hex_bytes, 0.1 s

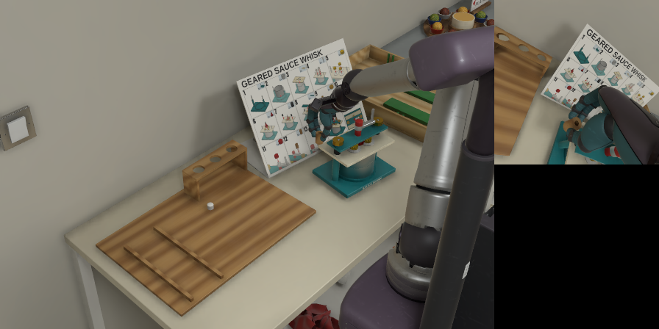R 181 1040 1456, 0 100 0, -52 0 86, 13, tips 15 31 124, 24 59 125, 5 60 125, -10 43 55, -22 42 51. Base. Camera 1248, -1 62 79, 100 1 0

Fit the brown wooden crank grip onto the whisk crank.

6D58187A2800800800FFF800800800800800800800800800800800800800800800800800800
